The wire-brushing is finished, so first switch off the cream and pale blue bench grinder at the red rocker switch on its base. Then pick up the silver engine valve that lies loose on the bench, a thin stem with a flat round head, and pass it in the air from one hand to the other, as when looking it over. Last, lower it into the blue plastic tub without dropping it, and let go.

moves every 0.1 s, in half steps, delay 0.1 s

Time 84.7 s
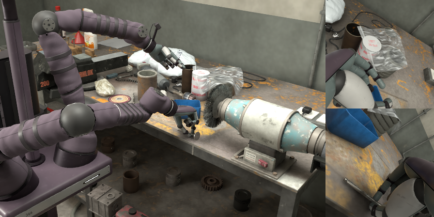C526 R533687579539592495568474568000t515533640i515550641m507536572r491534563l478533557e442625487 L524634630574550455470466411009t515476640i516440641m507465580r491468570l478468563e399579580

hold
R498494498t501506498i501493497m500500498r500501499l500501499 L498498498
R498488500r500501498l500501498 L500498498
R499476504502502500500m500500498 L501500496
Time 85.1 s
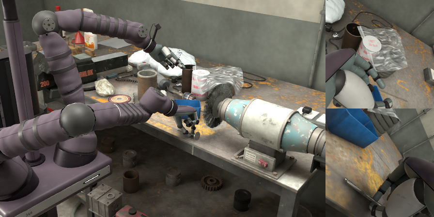C526 R533687579539592495568474568000t515533640i515550641m507536572r491534563l478533556e442625487 L524634630574550455470466411009t515476640i516440641m507465580r491468570l478468563e399579580

R500464510504504501500m500500498 L501502496
R502450524509508507500r500500499 L503506495
R505438540516512510500 L503506495
R510428557523518514500 L505506495
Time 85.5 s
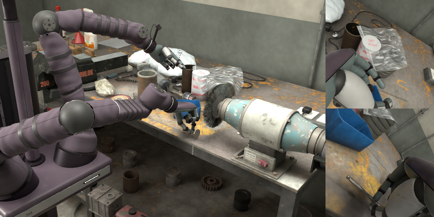C526 R533683581538592497570474566000t515533639i515550641m507536569r491535561l478534555e441623489 L525634629574550455470466411009t515476640i516440641m507465580r491468570l478468563e400579580

R510424571527522518500 L505506495
R510426573532526519500e507504568 L505506495
R510432569532526519500 L505508495
R507446556534528519500 L505508493
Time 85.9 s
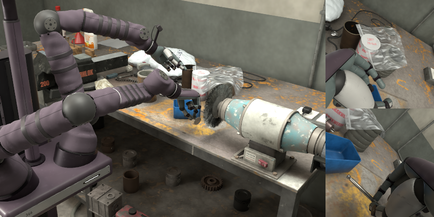C526 R535671592530595506579472554000t515533639i515550641m507536569r491535561l478534555e441621498 L526636629574550455470466411009t515476640i516440641m507465580r491468570l478468563e401579581

R507458543534528521500 L505508493
R505474530534528521500 L505506493
R505480519536528520500 L505506495
R502486514536528520500 L505506495
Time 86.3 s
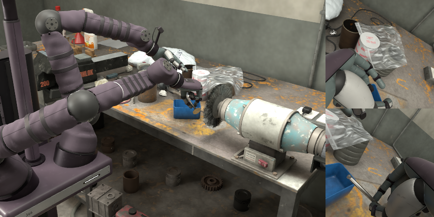C526 R536664601520596520589473536000t515533639i515550641m507536569r491535561l478534555e442623505 L527637628574550455470466411009t515476640i516440641m507465580r491468570l478468563e402578581

R504490512536528520500 L505506495
R502490512534528521500 L505506495
R502492514534526521500 L505506495
R500492514534526521500e509516503 L505506495
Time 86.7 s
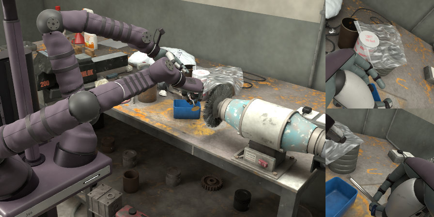C526 R537662604514592536596479517000t515533639i515550641m507536569r491535561l478534555e443624506 L529638627574550455470465411009t515476640i516440641m507465580r491468570l478468563e404578581

R502492514536528520500 L505506493
R502492512536528522500 L505506493
R502492512536528522500 L505508493
R500492512534528523500 L505508495
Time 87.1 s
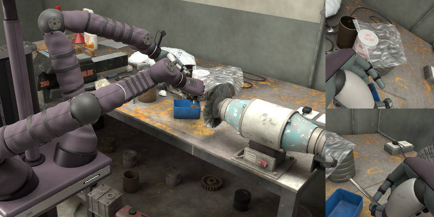C526 R537661607510585552599489499000t515533639i515550641m507536569r491535561l478534555e444626506 L530640626574550455470466411009t515476640i516440641m507465580r491468570l478468563e405578581

R500492512534528521500 L505508495
R500492514534528521500 L505506495
R498494514534526521500 L505506495
R498494514536526520500 L505508493
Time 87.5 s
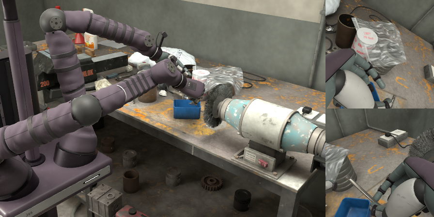C526 R537660610509575566598503482000t515533639i515550641m507536569r491535561l478534555e444627506 L531641626574550455470466411009t515476640i516440641m507465580r491468570l478468563e406577581

R498494514536528520500e506512499 L507508493
R498494514534528521500e506514499 L514512489
R498494512532526521500 L522516486
R498496512527522518500 L529522481
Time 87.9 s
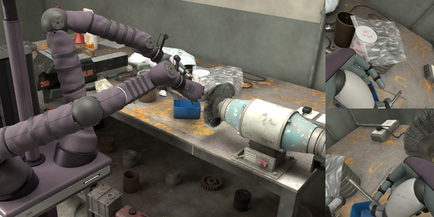C526 R538658613512562578593519470000t515533639i515550641m507536569r491535561l478534555e445628505 L533643625574550455470466411009t515476640i516440641m507465580r491468570l478468563e408577581

R497496509523518514500 L533524476
R497496507516512510500 L531522477
R498496502511508506500 L527518479
L520512487
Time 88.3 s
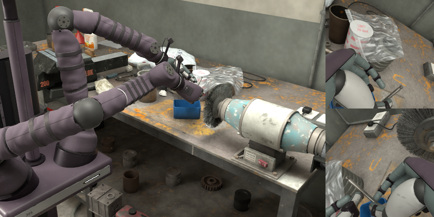C526 R538657615516552584587532463000t515533639i515550641m507536569r491535561l478534555e445629505 L538647621574550455470466411009t515476640i516440641m507465580r491468570l478468563e414576582

L513506492
L505502495
hold
hold
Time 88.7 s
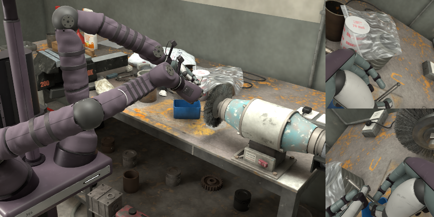C526 R538657615517550585586534463000t515533639i515550641m507536569r491535561l478534555e445630505 L541649620574550455470466411009t515476640i516440641m507465580r491468570l478468563e417575581

hold
hold
hold
hold
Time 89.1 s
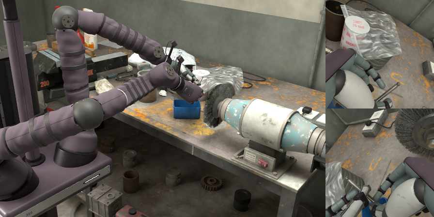C526 R538657615517550585586534463000t515533639i515550641m507536569r491535561l478534555e445630505 L541649620574550455470466411009t515476640i516440641m507465580r491468570l478468563e417575581

hold
hold
hold
Rt499506499i501492497l500500499
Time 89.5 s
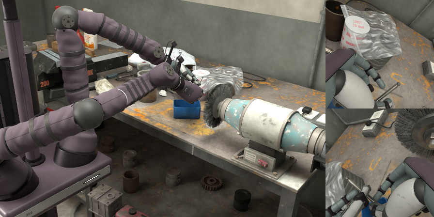C526 R538657615517550585586534463000t515533639i515550641m507536569r491535561l478534555e445630505 L541649620574550455470466411009t515476640i516440641m507465580r491468570l478468563e417575581

hold
hold
hold
hold
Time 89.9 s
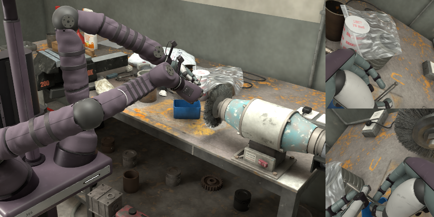C526 R538657615517550585586534463000t514532640i515550641m507536569r491535561l478534554e445630505 L541649620574550455470466411009t515476640i516440641m507465580r491468570l478468563e417575581

Lt500494500i500505500
L496496499
Li500505500
Lt500496500i500505500
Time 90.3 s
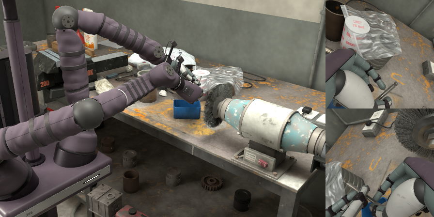C526 R538657615517550585586534463000t514532640i515550641m507536569r491535561l478534554e445630505 L541649620574550455470466411003t515472640i516444641m507465580r491468570l478468563e417575581

L496498501t499496500i499505500
Rt502506498 Lt499496500i499505500
Lt500496500i500506500
Lt501497499i501504498m500500499r500500499l500500499
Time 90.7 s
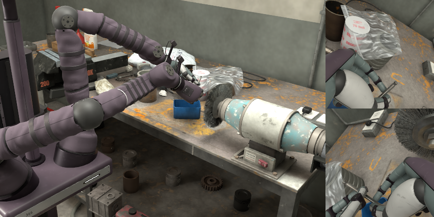C526 R538657615517550585586534463000t514532640i515550641m507536569r491535561l478534554e445630505 L541649620574550455470466411000t515468640i515449641m507465580r491468570l478468563e417575581

Lt501496498i501505497m500500496r500500497l500500497
Li501504497r500500496
Lm500500496r500500496l500499497
Lm500500496r500499497l500499497
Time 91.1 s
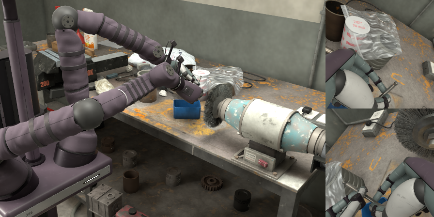C526 R538657615517550585586534463000t515532639i515549641m507536569r491535561l478534554e445630505 L541649620574550455470466411000t515468639i515450640m507464577r491468567l478468560e417575581

hold
Lt500496499i500503499m500500497r500499498l500499498
hold
hold
Lt500492498i501507497m500500499r500499498l500500499
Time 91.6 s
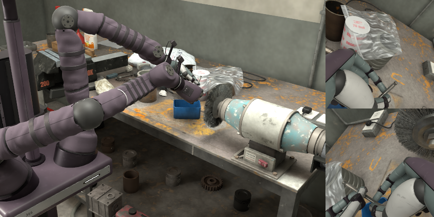C526 R538657615517550585586534463000t514532639i515549641m507536569r491535561l478534554e445630505 L541649620574550455470466411000t515468639i515450641m507464572r491467563l478467557e417575581

Lt501488497i502511495m500499497r500499497l500499498
Lr500499497l500499497
Li502512495m500499497r500499497
Lt500489497m500499497l500499498
Lr500498498
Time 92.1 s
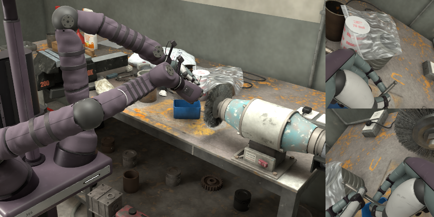C526 R538657615517550585586534463000t515532639i515549641m507536569r491535561l478534554e445630505 L541649620574550455470466411000t516467639i516450640m507463568r491465559l478466554e417575581

Ll499499499
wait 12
Lt501493498i501507497
Lt500499500i500501500
Lt500502500i500498500
Lt500504500i500496500
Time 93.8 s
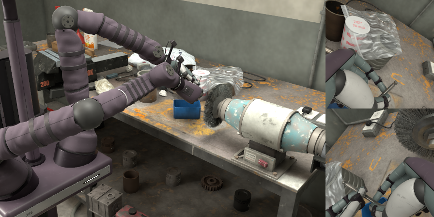C526 R538657615517550585586534463000t515532639i515549641m507536569r491535561l478534554e445630505 L541649620574550455470466411000t515467640i516449641m507462566r491463558l477464552e417575581

Lt500504500i500496500
Lm500500501r500500501
Lt500502500i500498500m500502506r500502505l501502504
Li500498500m500503509r500504508l501503507
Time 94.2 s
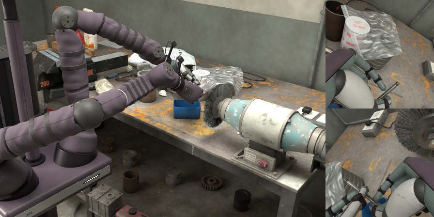C526 R538657615517550585586534463000t515532639i515549641m507536569r491535561l478534554e445630505 L541649620574550455470466411003t515471640i516445641m507463567r491463558l477465553e417575581

Lt500501500m499502509r500504508l501503507
Lm499500507r500502506l500501505
Lm500500503r500500504l500501503
Li499500500m500500503
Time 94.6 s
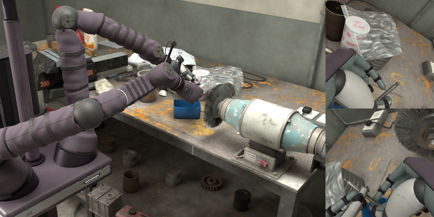C526 R538657615517550585586534463000t515532639i515549641m507536569r491535561l478534554e445630505 L541649620574550455470466411003t515472639i516443641m506465578r491468568l478468561e417575581

Ll500500501
L496496499l500500501
hold
hold
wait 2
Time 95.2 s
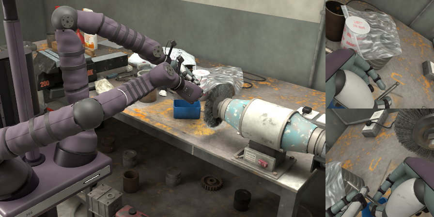C526 R538657615517550585586534463000t515532639i515549641m507536569r491535561l478534554e445630505 L540648620574550455470466411003t515472639i515443641m507465580r491467569l478468563e417575581

hold
L500500498
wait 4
Lt500495500i500506500
hold
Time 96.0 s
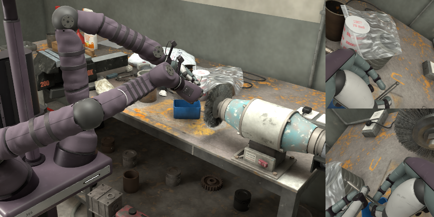C526 R538657615517550585586534463000t515532639i515549641m507536569r491535561l478534554e445630505 L541649619574550455470466411003t515472639i515443641m507465580r491467569l478468563e417575581

Li500506499
Lt500496500i500506499
Lt500496500i500506500
Lt500498499i501503499m500500499
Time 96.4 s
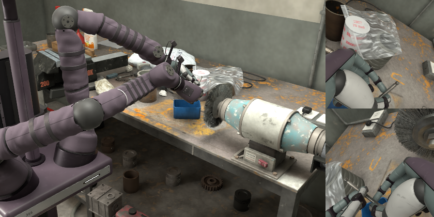C526 R538657615517550585586534463000t515532639i515549641m507536569r491535561l478534554e445630505 L541649619574550455470466411000t515468640i515449641m507465580r491467569l478468563e417575581

Lt500496498i501504497m500500497r500500497l500499497
Lt500493498i501506497m500500496r500500496
Lm500500496l500500497
Lm500500496r500499497l500499497
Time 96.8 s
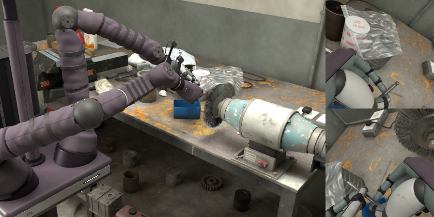C526 R538657615517550585586534463000t515532639i515549641m507536569r491535561l478534554e445630505 L541649619574550455470466411000t515467639i515450641m507465577r491467566l478467560e417575581

hold
Li501507498m500499497r500499497l500499498
hold
hold
Lt501492498i501508497m500500499l500500499
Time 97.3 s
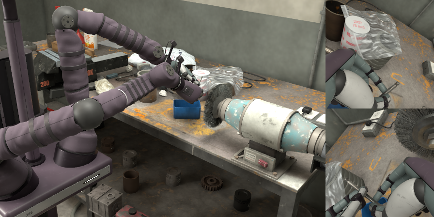C526 R538657615517550585586534463000t515532639i515549641m507536569r491535561l478534554e445630505 L541649619574550455470466411000t515467640i515450641m507464572r491466562l478467557e417575581

Lt501488497i501512495m500500498r500499499l500499498
Lt501486496i502514494m500500496r500499497l500499497
hold
Lm500499497r500499497l499499498
Lm500499498
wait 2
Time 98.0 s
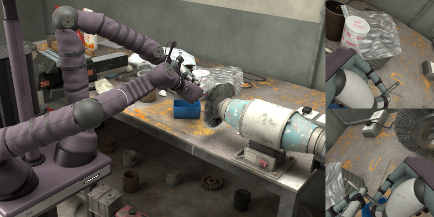C526 R538657615517550585586534463000t515532639i515549641m507536569r491535561l478534554e445630505 L541649619574550455470466411000t515467640i515451641m507463567r491464558l477465553e417575581

Lt501493498i501507497
Lt500501500i500501500
Lt500502500i500498500
Lt500504500i500496500
Lt500505499i500493499m500500502r500501503l501501502
Lt500504500m500500505r500502506l501502505
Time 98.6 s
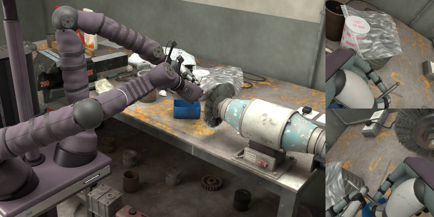C526 R538657615517550585586534463000t515532639i515549641m507536569r491535561l478534554e445630505 L541649619574550455470466411000t515470640i515448641m507463567r491464558l477465553e417575581

Lt500501500i500497500m500501505r500503508l500502506
Lm500500507r500501507l500501506
Li500501500m500501504r500501505l500501505
Lr500501503
